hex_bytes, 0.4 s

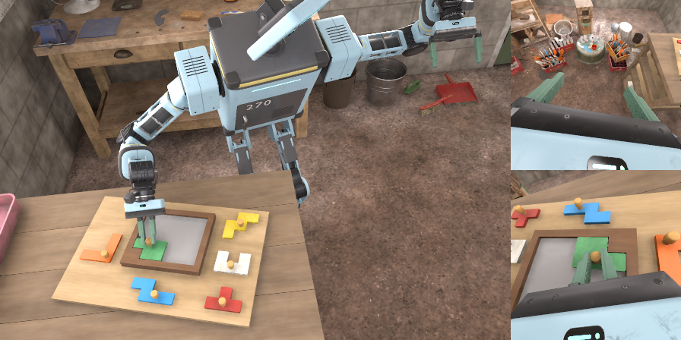R -389 1022 668, 8 64 -76, -100 1 -9, 18. L 559 708 1058, 1 62 -78, -99 13 9, 110. Base. Camera 1078, -5 74 68, 100 6 0

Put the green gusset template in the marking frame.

7FE805812800800800BDD800800800800800800000800800800
